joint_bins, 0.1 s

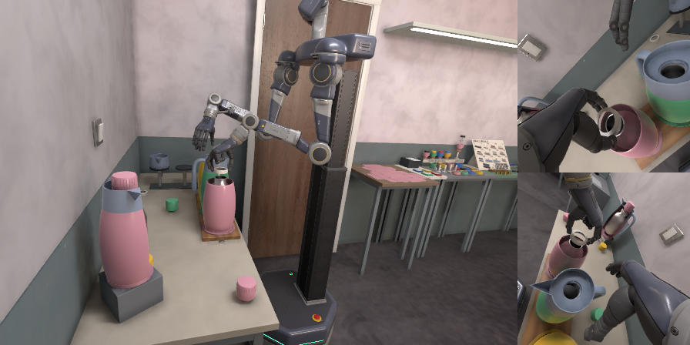R joints -18 24 28 91 24 -99 -65, 480 -121 350, 0 0 -100, 46 89 0, 96, tips 15 -19 119, 21 113 120, 4 113 121, -12 114 118, -28 110 98. L joints -44 1 22 104 -8 -69 12, 442 75 299, 0 0 -100, -99 17 0, 54, tips 15 -12 124, 23 -81 125, 7 -81 125, -10 -42 56, -22 -42 51. Torso joints 828. Base. Camera 613 1206 635, -28 -92 -29, -96 27 8

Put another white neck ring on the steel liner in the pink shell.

128 128 128 128 128 128 128 255 128 128 128 128 128 128 128 128 128 128 128 128 128 128 128 129 127 128 124 130 131 128 105 128 128 128 128 128 128 128 128 128 128 128 128 128 128 128 128 128 128 128
